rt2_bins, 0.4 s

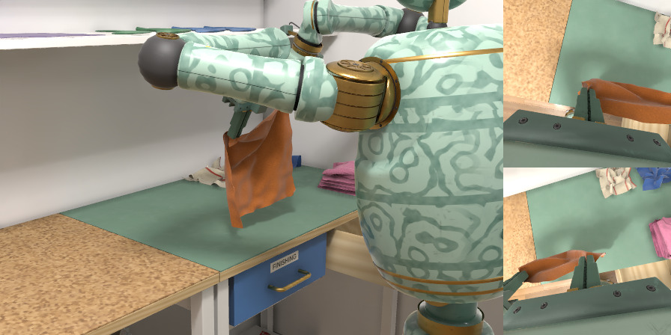R 485 11 1125, 45 8 -89, 18 -98 1, 2. L 449 192 1063, 44 9 -89, 18 -98 -1, 2. Base. Camera -603 995 1312, 75 -61 -24, -63 -78 0

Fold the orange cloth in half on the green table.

0 128 128 128 128 128 128 246 128 128 128 128 128 128 255 128 128 128
